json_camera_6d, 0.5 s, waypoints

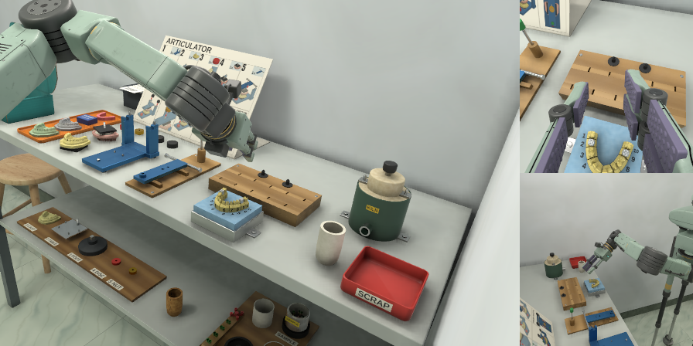R -41 -53 800, 19 21 96, 94 23 -24, 36. Base. Camera 461, 10 -89 -43
{"arm": {"position": [-0.041, -0.053, 0.800], "rotation": [0.269, -0.951, 0.153, 0.944, 0.229, -0.238], "gripper": 0.036}, "base": [0.000, 0.000, 0.000]}

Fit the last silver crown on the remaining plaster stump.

{"arm": {"position": [-0.040, -0.055, 0.801], "rotation": [0.269, -0.953, 0.141, 0.942, 0.230, -0.243], "gripper": 0.036}, "base": [0.000, 0.000, 0.000]}
